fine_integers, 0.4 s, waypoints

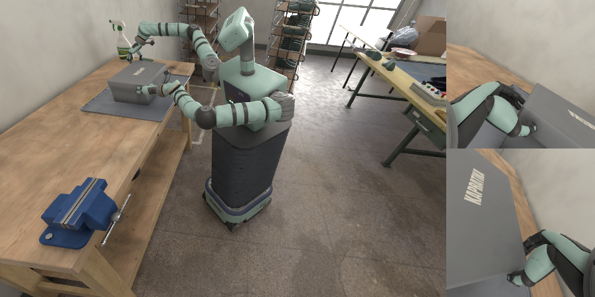R 352 -700 992, -1 -3 -100, 100 -2 -1, 36, tips 8 14 104, 15 65 105, 4 60 104. L 448 -371 990, -5 -95 -30, -100 4 1, 37, tips 13 -13 104, 18 -63 105, 3 -61 105. Camera 770 634 1490, -50 -55 -67, -78 62 7
35166,-69956,99172,22365,21839,-519,3553,838,1419,10386,1545,6497,10519,352,5966,10372,44762,-37053,98974,13953,-14488,10126,3661,1314,-1271,10448,1767,-6278,10508,299,-6107,10518

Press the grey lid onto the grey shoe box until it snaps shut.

35306,-69568,99110,22312,21944,-484,2190,941,1623,10383,1543,6401,10517,353,5962,10341,44443,-37411,98796,13859,-14520,10082,2193,1309,-1371,10448,1761,-6178,10507,350,-6310,10521
